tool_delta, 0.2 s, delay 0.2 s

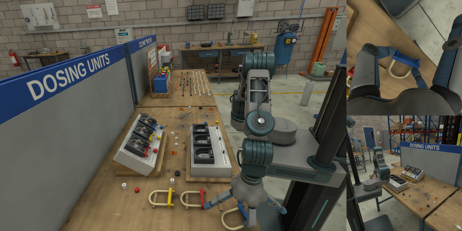R 213 582 377, 0 100 0, -10 0 -100, 64, tips 0 -42 158, 124 0 138, 0 41 158, -124 0 138. Base. Camera 612, -2 46 89, 100 5 0

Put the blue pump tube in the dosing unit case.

R500500500500500500534t500484500i499500501m500517500r501500501 B500500500
